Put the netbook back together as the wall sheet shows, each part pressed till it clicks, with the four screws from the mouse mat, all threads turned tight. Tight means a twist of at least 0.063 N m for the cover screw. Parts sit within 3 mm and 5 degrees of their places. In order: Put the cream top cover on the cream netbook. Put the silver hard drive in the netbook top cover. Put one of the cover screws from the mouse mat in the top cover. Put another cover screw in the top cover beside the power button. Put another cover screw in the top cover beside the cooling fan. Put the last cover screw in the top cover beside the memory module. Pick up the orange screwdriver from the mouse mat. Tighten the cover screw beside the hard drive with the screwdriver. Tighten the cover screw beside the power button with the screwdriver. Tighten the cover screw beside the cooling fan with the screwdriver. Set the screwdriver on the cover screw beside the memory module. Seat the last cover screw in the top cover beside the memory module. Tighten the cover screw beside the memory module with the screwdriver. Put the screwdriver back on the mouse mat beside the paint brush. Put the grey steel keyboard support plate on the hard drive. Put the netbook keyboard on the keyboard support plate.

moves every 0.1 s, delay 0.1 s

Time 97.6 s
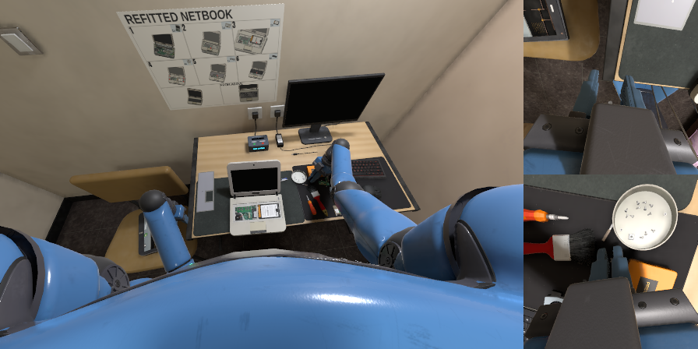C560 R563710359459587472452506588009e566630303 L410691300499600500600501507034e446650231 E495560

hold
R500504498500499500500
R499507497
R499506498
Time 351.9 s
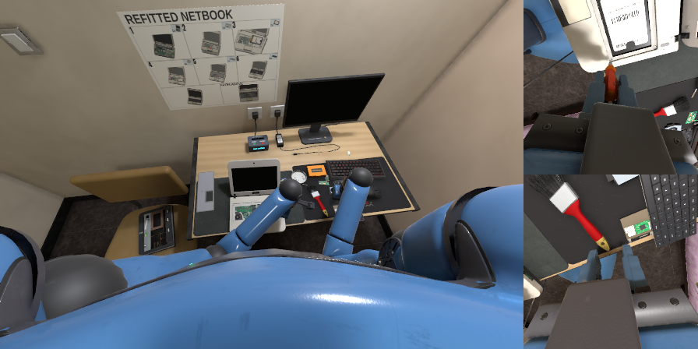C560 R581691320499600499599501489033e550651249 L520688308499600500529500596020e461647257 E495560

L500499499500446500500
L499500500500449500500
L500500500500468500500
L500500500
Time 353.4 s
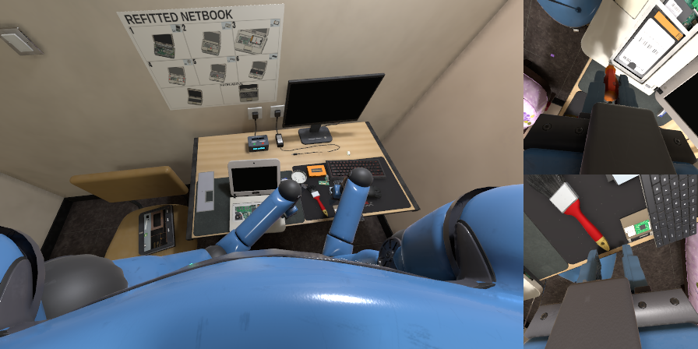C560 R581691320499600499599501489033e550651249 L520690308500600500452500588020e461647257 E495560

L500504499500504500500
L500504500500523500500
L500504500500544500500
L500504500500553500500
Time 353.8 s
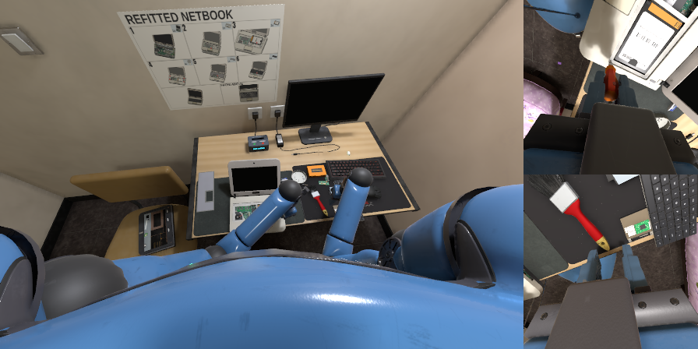C560 R581691320499600500599501489033e550651249 L520690308500600500474500597020e461647257 E495560

L500504500499555500500
L500504500499555500500
L500504499500555500500
L500504499500556500500
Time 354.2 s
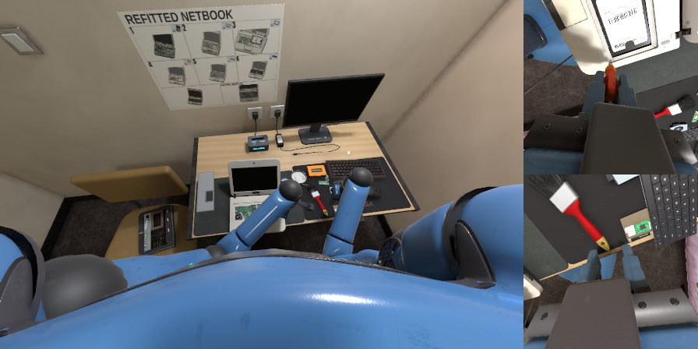C560 R581691320499600499599501489033e550651249 L520690308500600500554500584020e461647257 E495560

L500504499499556500500
L500504500499555500500
L500504500499555500500
L499504500499556500500
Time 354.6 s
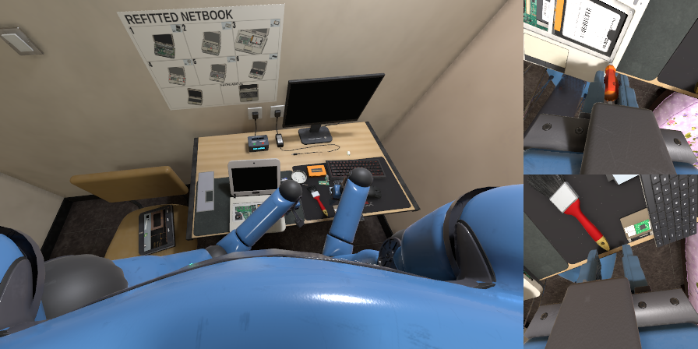C560 R581691320499600499599501489033e550651249 L520690308500600500599500517020e461647257 E495560

L499504500500555500500
L499504499500555500500
L500504500500556500500
L500504500500556500500
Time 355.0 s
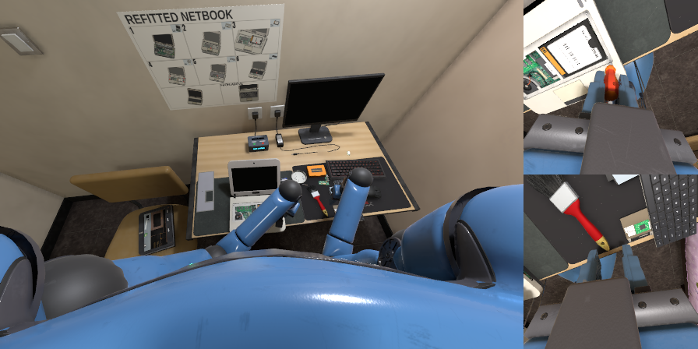C560 R581691320499600499599501489033e550651249 L520690308500600500578500438020e461647257 E495560

L499504500500555500500
L499504500500555500500
L499504500500555500500
L499504500500556501500
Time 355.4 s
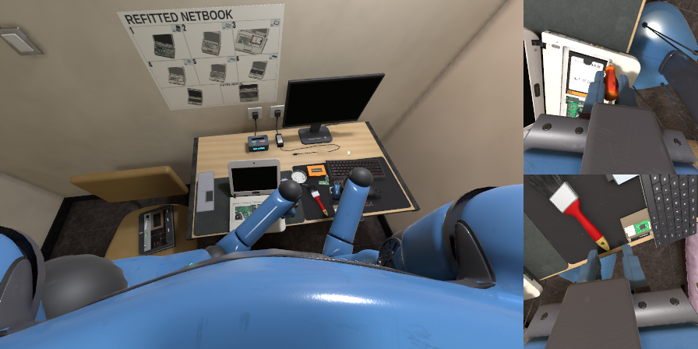C560 R581691320499600500599501489033e550651249 L520690308500600500506500400019e461647257 E495560

L500504500500556501500
L500504500500555500500
L499504500500555500500
L499504500500556500500
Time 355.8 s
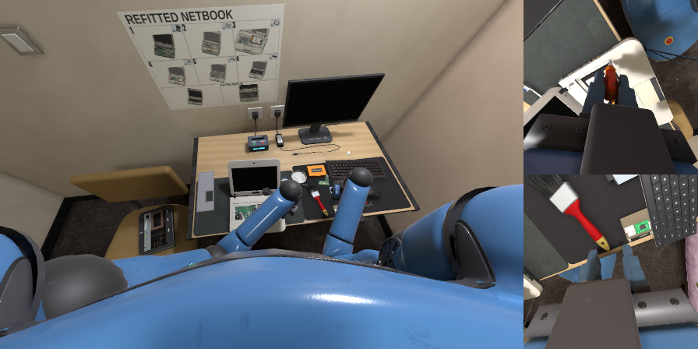C560 R581691320499600500599501489033e550651249 L520690308499600500430499428019e461647257 E495560

L500504500500556500500
L500504500500555500500
L500504500500555499500
L500504500500556499500
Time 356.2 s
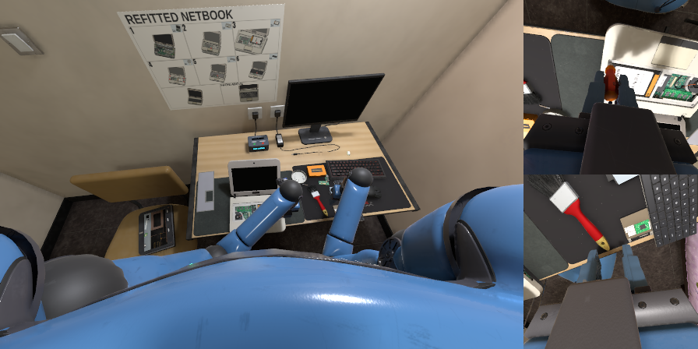C560 R581691320499600500599501489033e550651249 L520690308499600500400499504020e462647257 E495560

L500503500500552500500
L500498500500532500500
L500493500500508500500
L500493501500479500500
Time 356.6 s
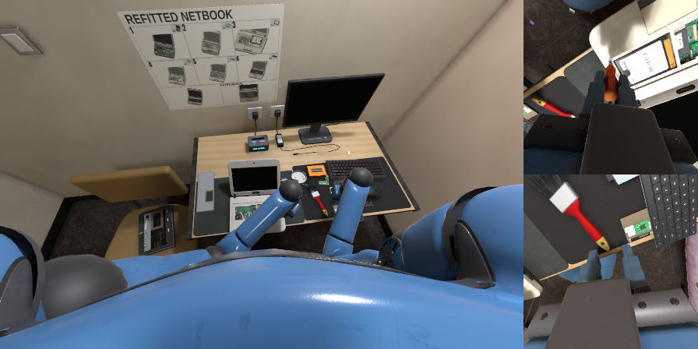C560 R581691320499600499599501489033e550651249 L520689308499600500419499559020e461647256 E495560

L500497500500456500500
L500499500500447500500
L500500500500446500500
L500500500500446500500
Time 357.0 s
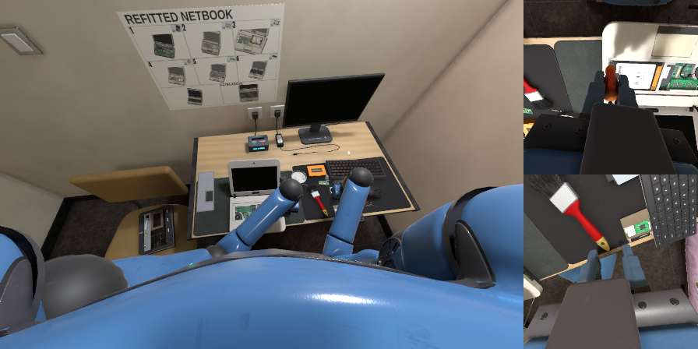C560 R581691320499600499599501489033e550651249 L520688308499600500400499498020e462647257 E495560

L500500500500446500500
L500500500501446500500
L500500499501445500500
L500500499500445500500
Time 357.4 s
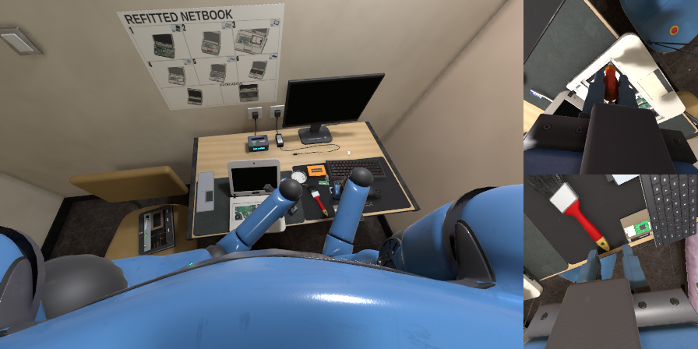C560 R581691320499600499599501489033e550651249 L520688308500600500434500425020e461647257 E495560

L500499500500445500500
L500499500500446500500
L500500500500446500500
L500500500500445500500
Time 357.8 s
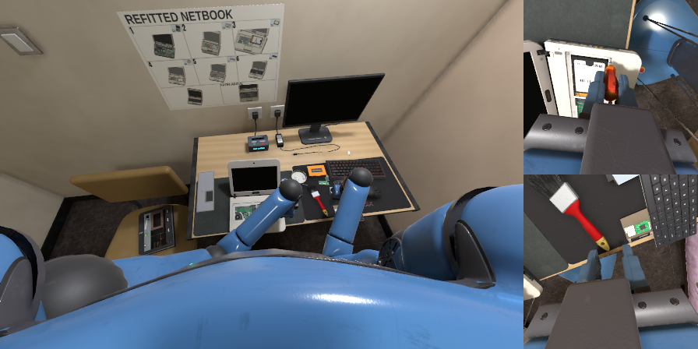C560 R581691320499600499599501489033e550651249 L520688308500600500511500401020e461647257 E495560

L500500500500445500500
L500500500500446500500
L500500500500446500500
L500500500500445500500
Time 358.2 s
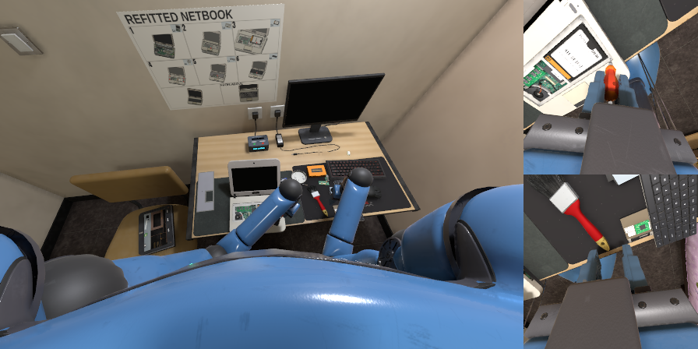C560 R581691320499600499599501489033e550651249 L520688308500600500582500442020e461647257 E495560

L500500500500445500500
L500500500500446500500
L500500500500445500500
L500500500501445500500
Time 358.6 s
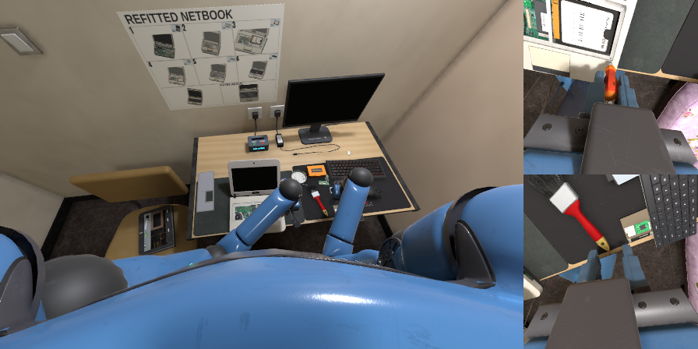C560 R581691320499600499599501489033e550651249 L520688308500600500598500522020e461647257 E495560

L500499499501446500500
L500499499500446500500
L500500500500445500500
L500500500500445500500
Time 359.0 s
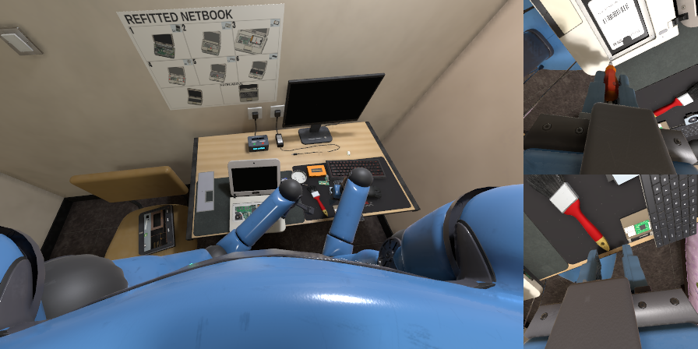C560 R581691320499600499599501489033e550651249 L520688308500600500549500587020e461647257 E495560

L500500500500445500500
L499500500500445500500
L500500500500449500500
L500500500500469500500
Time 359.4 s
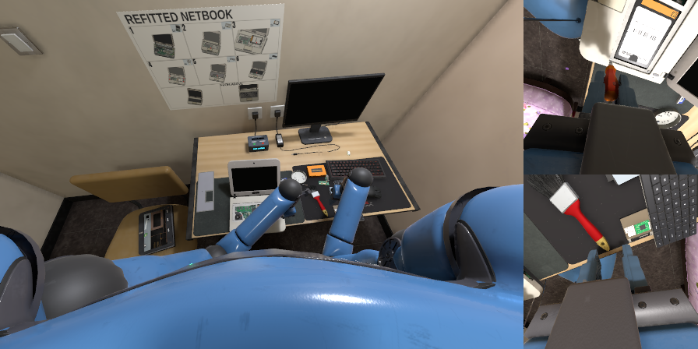C560 R581691320499600499599501489033e550651249 L520688308500600500468500595020e461647257 E495560

L500499500
hold
L500500500500500501500
hold
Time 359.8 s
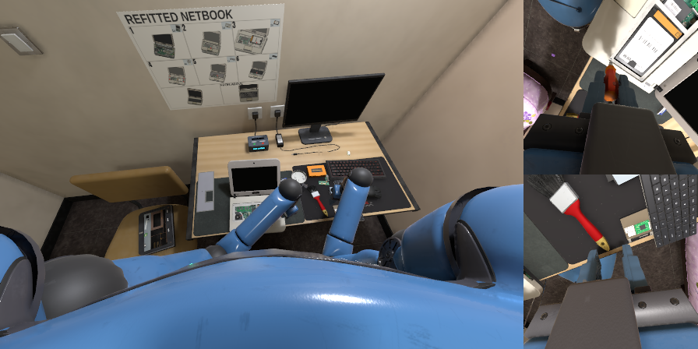C560 R581691320499600499599501489033e550651249 L520688308500600500452500588020e461647257 E495560

hold
L499501499
L499503499
L500504500
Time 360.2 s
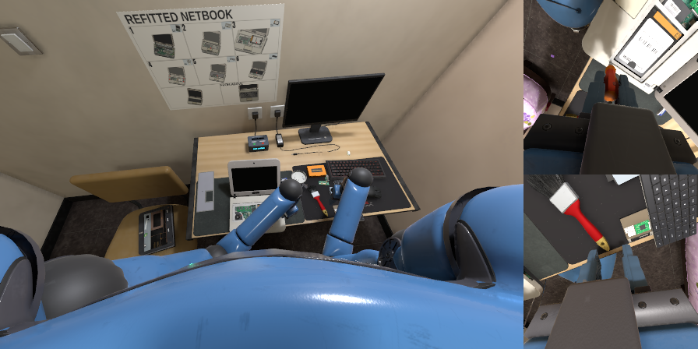C560 R581691320499600499599501489033e550651249 L520689308499600500452500588020e461647257 E495560

L500504500
hold
hold
L500502500500499500500
L500503500500503500500
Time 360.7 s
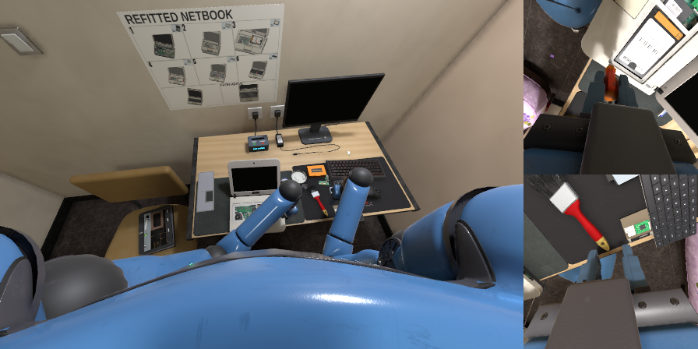C560 R581691320499600499599501489033e550651249 L520690308499600500452500588020e461647257 E495560

L500504500500523500500
L500504500500544499500
L500504500500553499500
L500503500500555500500
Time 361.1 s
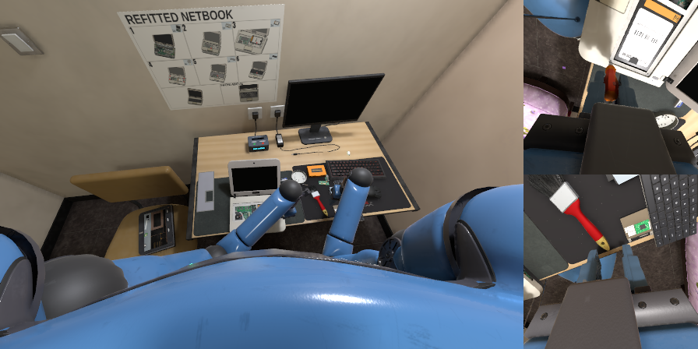C560 R581691320499600500599501489033e550651249 L520690308500600500484500599020e461647257 E495560

L500503500499556500500
L500504500499556500500
L500503500500556500500
L499503500500555500500
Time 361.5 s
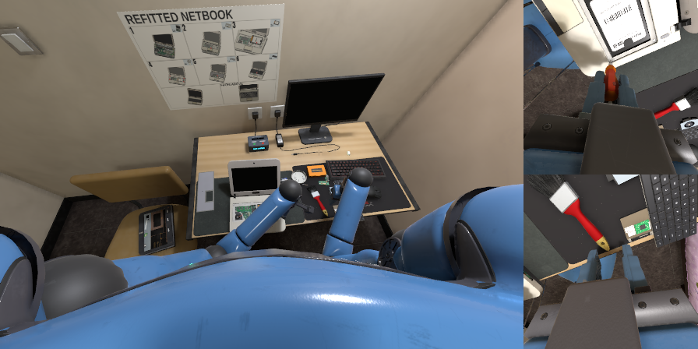C560 R581691320499600499599501489033e550651249 L520690308500600500562500578020e461647257 E495560

L499503500500555500500
L500503500500555500500
L500503501500556500500
L500503501499556500500
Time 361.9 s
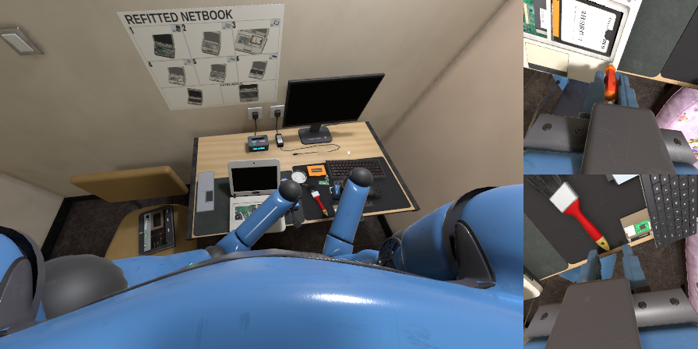C560 R581691320499600499599501489033e550651249 L520690308500600500600500507020e461647257 E495560

L500503500500555500500
L499503500500555500500
L499503500500556500500
L499503500500556500500
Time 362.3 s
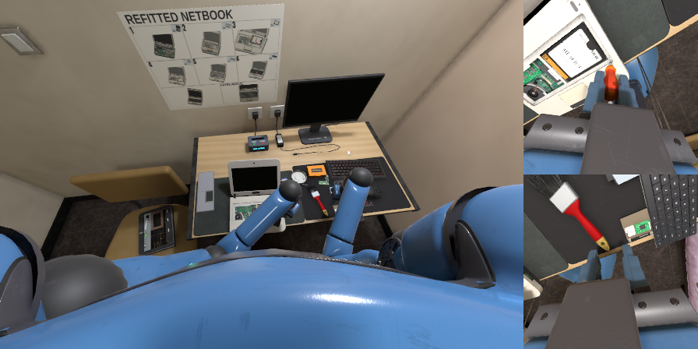C560 R581691320499600499599501489033e550651249 L520690308500600500572500430020e461647257 E495560

L500503500500555500500
L500503500500555500500
L500503500500556500500
L499503500500556500500
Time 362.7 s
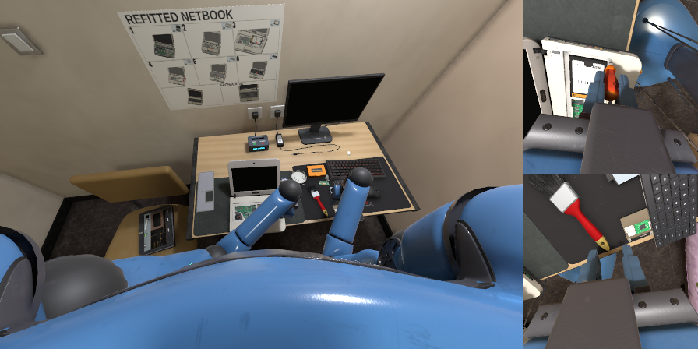C560 R581691320499600499599501489033e550651249 L520690308500600500496500400019e461647257 E495560

L499503501500555500500
L500503501500555500500
L500503500500556500500
L500503500501556500500
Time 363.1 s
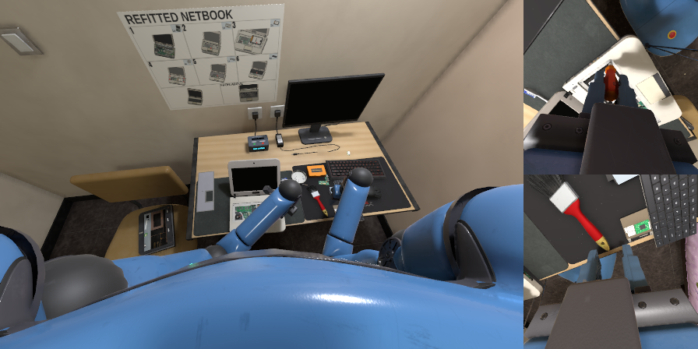C560 R581691320499600500599501489033e550651249 L520690308500600499423499436019e461647257 E495560

L500503500500555499500
L499503500500555499500
L500503500500556500500
L500502500500552500500
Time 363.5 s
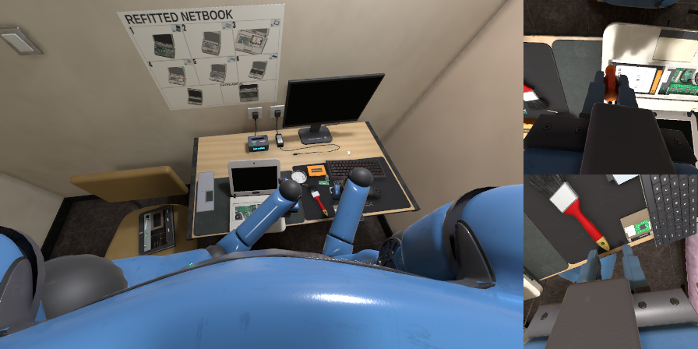C560 R581691320499600499599501489033e550651249 L520690308500600500401500514019e461647257 E495560

L500497500500532500500
L500493500500507500500
L500493501500479500500
L500497500500457500500
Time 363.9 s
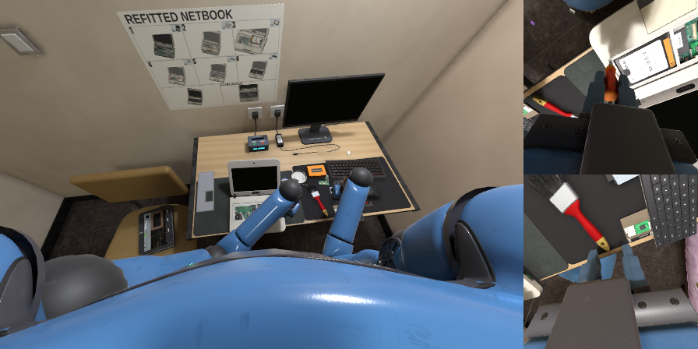C560 R581691320499600499599501489033e550651249 L520688308499600500418499558020e461647256 E495560

L500499500500447500500
L500500500500446500500
L500500500500446500500
L500500500501446500500
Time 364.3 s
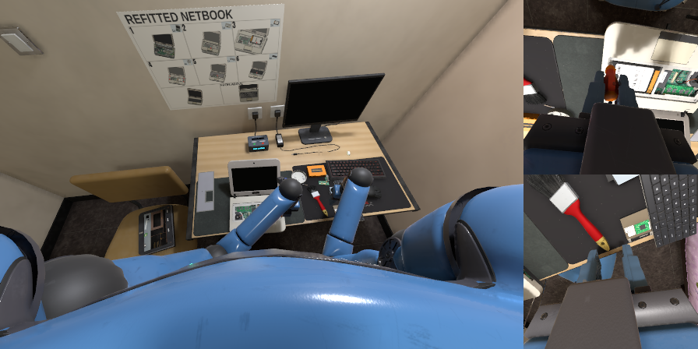C560 R581691320499600499599501489033e550651249 L520688308500600500401500488020e462647257 E495560

L500500500501445500500
L500500499500445500500
L500500499500446500500
L500500500500446500500
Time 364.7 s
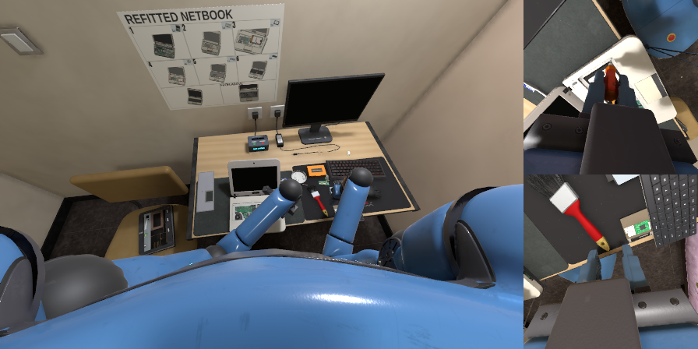C560 R581691320499600499599501489033e550651249 L520688308500600500443500418020e461647257 E495560

L500500500500445500500
L500499500500445500500
L500499500500445500500
L500500500500446500500
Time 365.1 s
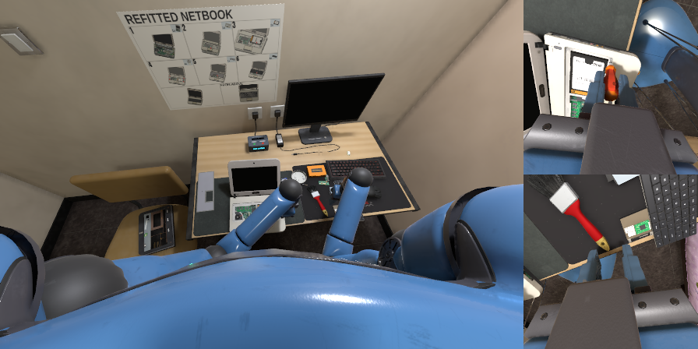C560 R581691320499600499599501489033e550651249 L520688308500600500522500403020e461647257 E495560

L500500500500446500500
L500500500500445500500
L500500500500445500500
L500500500500446500500
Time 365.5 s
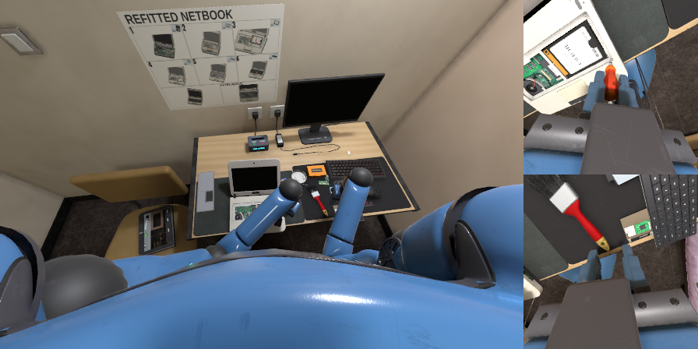C560 R581691320499600499599501489033e550651249 L520688308500600500587500451020e461647257 E495560

L500500500500446500500
L499500500500445500500
L499499500500445500500
L500499499501445500500
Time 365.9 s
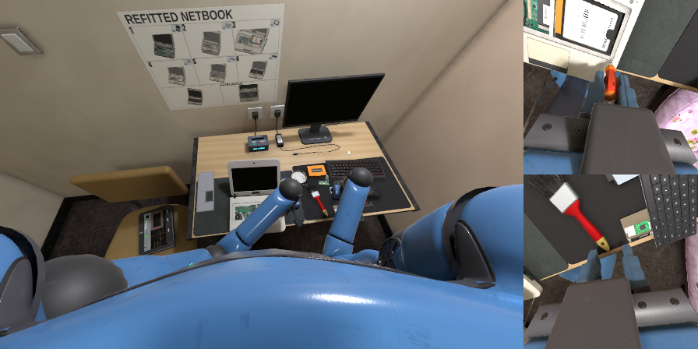C560 R581691320499600499599501489033e550651249 L520688308500600500595500532020e461647257 E495560

L500500500501445500500
L500500500500446500500
L500500500500446500500
L500500500500445500500
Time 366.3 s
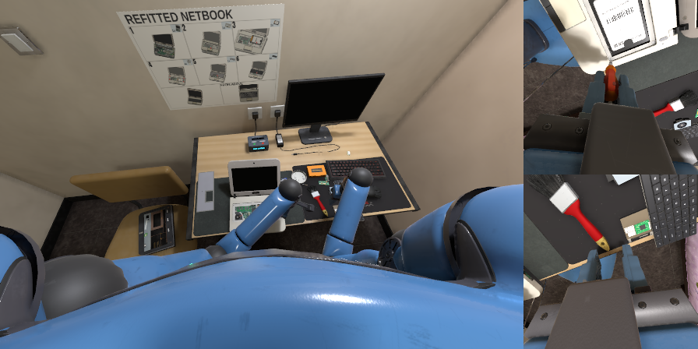C560 R581691320499600499599501489033e550651249 L520688308500600500540500592020e461647257 E495560

L500500500500445500500
L500500500500449500500
L500499500500469500500
L500499499500489500500
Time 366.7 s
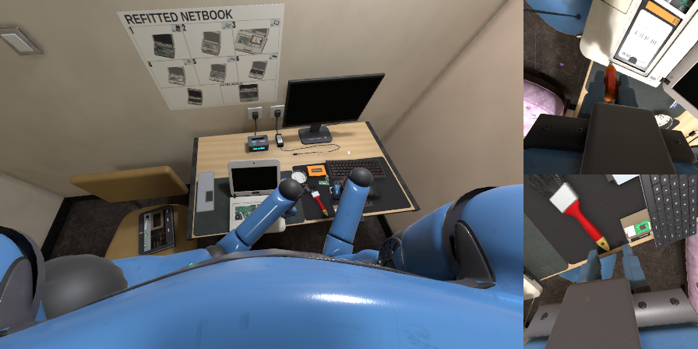C560 R581691320499600499599501489033e550651249 L520688308500600500460500592020e461647257 E495560

hold
L500500500
hold
L500502500
L500504499
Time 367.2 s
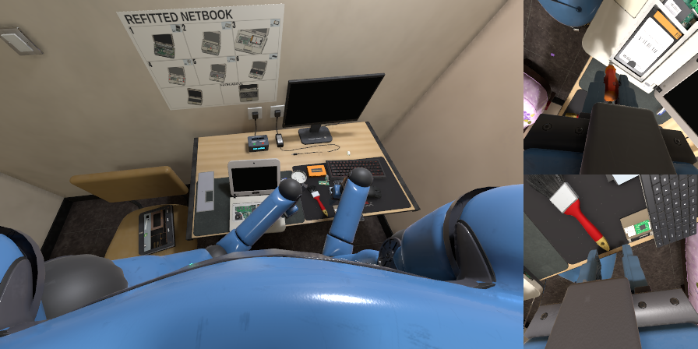C560 R581691320499600499599501489033e550651249 L520688308500600500452500587020e461647257 E495560

L499503499
L499501499
L500501500
L500503500
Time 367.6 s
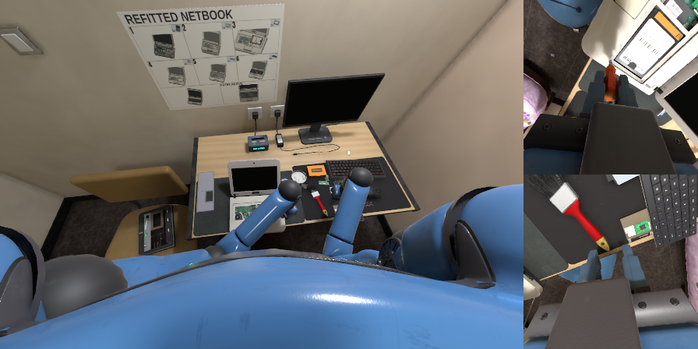C560 R581691320499600499599501489033e550651249 L520689308500600500452500588020e461647256 E495560

hold
hold
L500503499
L500504499500504501500
L500505499500523500500
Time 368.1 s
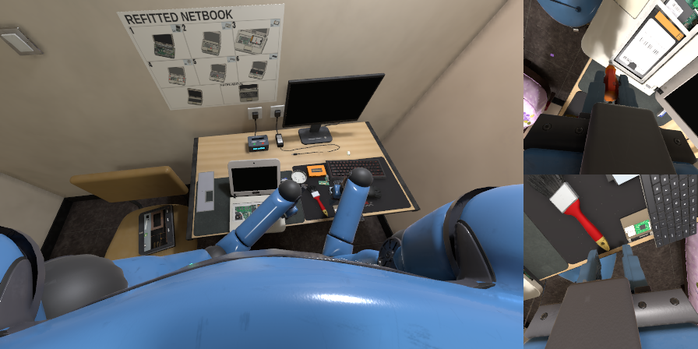C560 R581691320499600499599501489033e550651249 L520690308500600500452500588020e461647256 E495560

L500505499499544500500
L500505499499553500500
L500505499499555500500
L500505499499555500500
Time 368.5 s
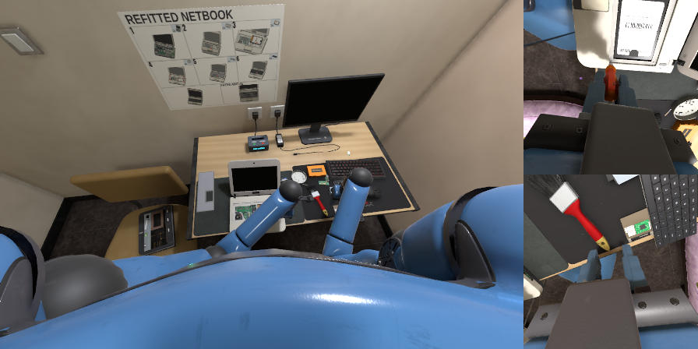C560 R581691320499600499599501489033e550651249 L520690308500600500515500599020e461647257 E495560

L499505499499555500500
L499505499499556500500
L499505500499556500500
L500505500499555500500
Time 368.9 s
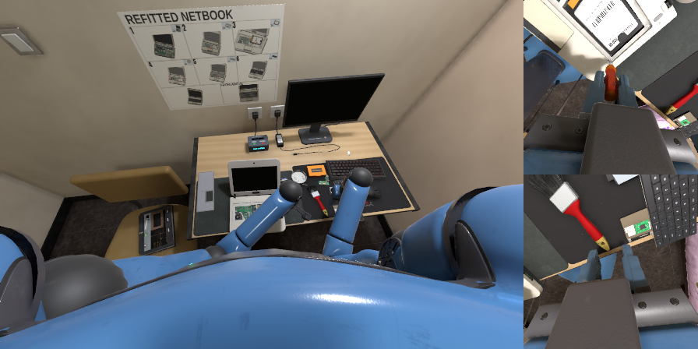C560 R581691320499600499599501489033e550651249 L520690308500600500583500555019e461647257 E495560

L500505500500555500500
L500504499500556500500
L499504500500556500500
L499504500499556500500
